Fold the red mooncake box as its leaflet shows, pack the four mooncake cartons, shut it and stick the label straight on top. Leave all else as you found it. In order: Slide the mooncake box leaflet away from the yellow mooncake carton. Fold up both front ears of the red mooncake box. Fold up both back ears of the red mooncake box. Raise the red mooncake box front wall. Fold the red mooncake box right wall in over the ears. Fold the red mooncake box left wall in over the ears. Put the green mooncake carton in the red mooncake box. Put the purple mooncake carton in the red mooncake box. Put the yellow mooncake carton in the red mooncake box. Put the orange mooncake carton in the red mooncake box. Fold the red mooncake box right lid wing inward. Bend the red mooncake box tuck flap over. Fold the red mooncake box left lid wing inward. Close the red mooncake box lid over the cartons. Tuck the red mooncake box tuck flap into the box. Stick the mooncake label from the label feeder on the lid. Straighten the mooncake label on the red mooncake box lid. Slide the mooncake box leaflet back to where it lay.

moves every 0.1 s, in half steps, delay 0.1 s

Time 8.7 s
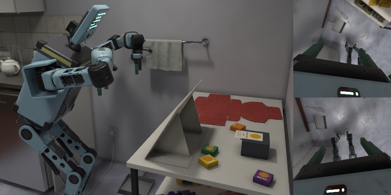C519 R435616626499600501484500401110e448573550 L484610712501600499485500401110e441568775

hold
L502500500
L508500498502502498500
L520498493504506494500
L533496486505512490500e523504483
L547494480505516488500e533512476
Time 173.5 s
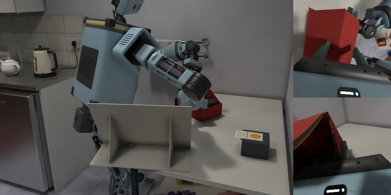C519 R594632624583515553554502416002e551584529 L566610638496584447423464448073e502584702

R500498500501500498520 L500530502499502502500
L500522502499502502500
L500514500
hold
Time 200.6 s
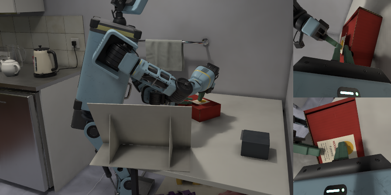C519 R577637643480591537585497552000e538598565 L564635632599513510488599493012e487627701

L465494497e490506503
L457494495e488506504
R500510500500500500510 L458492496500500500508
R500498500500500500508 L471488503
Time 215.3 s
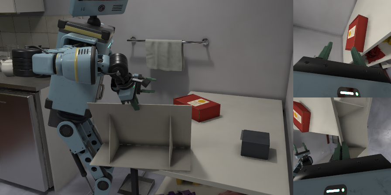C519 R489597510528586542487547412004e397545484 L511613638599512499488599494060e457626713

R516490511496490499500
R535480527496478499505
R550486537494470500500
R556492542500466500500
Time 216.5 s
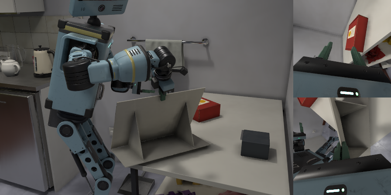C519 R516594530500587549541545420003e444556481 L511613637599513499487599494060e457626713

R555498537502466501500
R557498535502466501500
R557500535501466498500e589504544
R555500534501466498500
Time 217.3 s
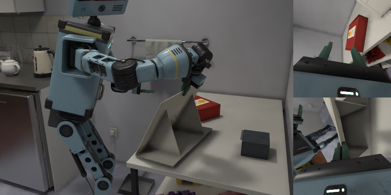C519 R540594545474587542576545453003e482561500 L511612637599512499488599494060e457626712

R530510515500482500500
R510516506
R500514497500500500500
R498514499
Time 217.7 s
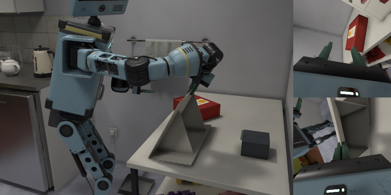C519 R547595549469587538582545465003e491560510 L511612638599512499488599494060e457626713

hold
hold
R497510500498500499540
R497510500498500499540
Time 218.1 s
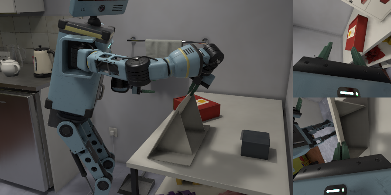C519 R547596549468586538582546465003e491561511 L511613638599513499487599494060e457626713

R498504499500502497532
hold
R500500500498500499500
R500500500
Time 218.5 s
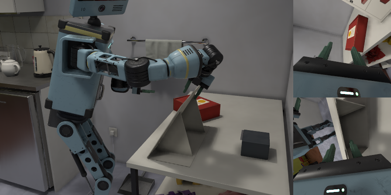C519 R547597549468587538582545465045e491561510 L511613638599512499488599494060e457626713

R501494498500500500504
R510472488e506478505
R517450477498500499500e509456508
R509438474495500490500e495454493
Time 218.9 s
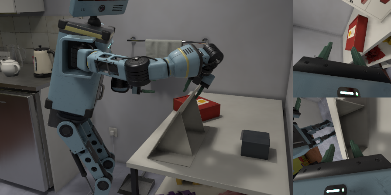C519 R548595548468587538582545465049e491560510 L511613637599512499487599494060e457627713

R498440477492500482500
R486444480490500475500
R477450483488500471500
R475452484486500470500
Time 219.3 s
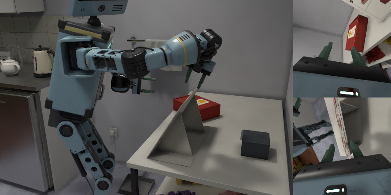C519 R548582543479592533587533463049e488552506 L511613638599512499488599494060e457626713

R478458486487500473500
R487472491493500484500
R495486496498500493500
hold
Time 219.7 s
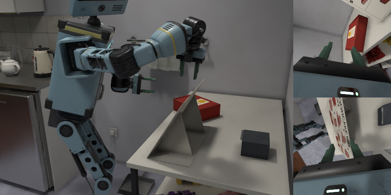C519 R543573540497597525591513460049e479549498 L511612638599512499488599494060e457626713

hold
hold
hold
hold
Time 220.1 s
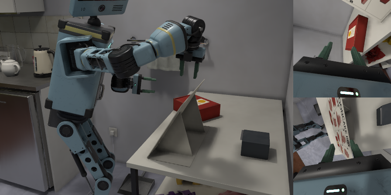C519 R543573540498597525591512460049e479549498 L511613638599512499488599494060e457626713

hold
hold
hold
hold
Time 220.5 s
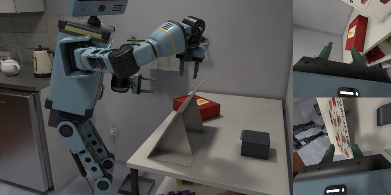C519 R543573540498597525591512460049e479549498 L511613638599512499488599494060e457626713

hold
hold
hold
hold
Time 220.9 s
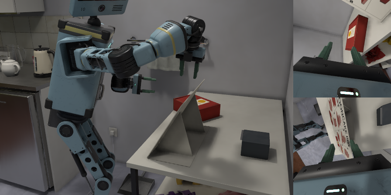C519 R543573540498597525591512460049e479549498 L511613638599512499488599494060e457626713

done
